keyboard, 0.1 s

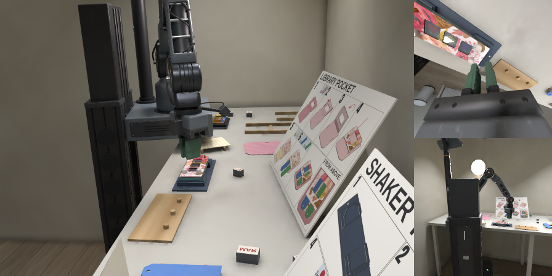R -56 308 917, 0 100 -1, 59 -1 -81, 13. Base. Camera 401, -1 28 96, 100 5 0

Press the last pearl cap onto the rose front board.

> d5 f2 w23 e3 x13
